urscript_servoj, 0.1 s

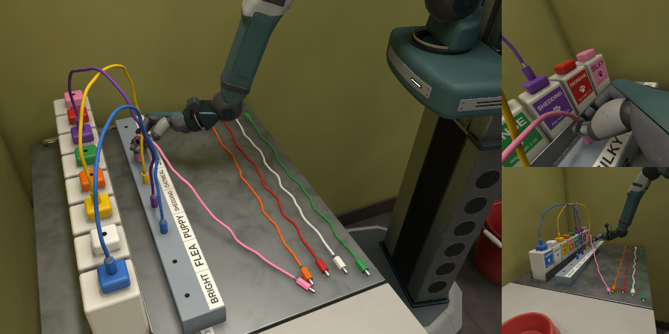R joints 4 71 90 -50 72, 762 -7 94, 71 53 -46, 60 -80 1, 0, tips 17 40 125, 17 53 126, 6 43 67. Torso joints 742. Base. Camera 636 862 726, -13 -76 -64, -99 16 1
servoj([0.0628, 1.2425, 1.5713, -0.8698, 1.2615])
rq_move(255)
set_thumb([0.017, 0.040, 0.125])
set_index([0.017, 0.053, 0.126])
set_middle([0.006, 0.043, 0.067])
set_torso([0.742])
set_base([0.000, 0.000, 0.0000])

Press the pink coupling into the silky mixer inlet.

servoj([0.0641, 1.2704, 1.5485, -0.8651, 1.2586])
set_thumb([0.018, 0.069, 0.112])
set_index([0.021, 0.027, 0.113])
set_middle([0.006, 0.043, 0.064])
set_base([0.000, 0.000, 0.0001])
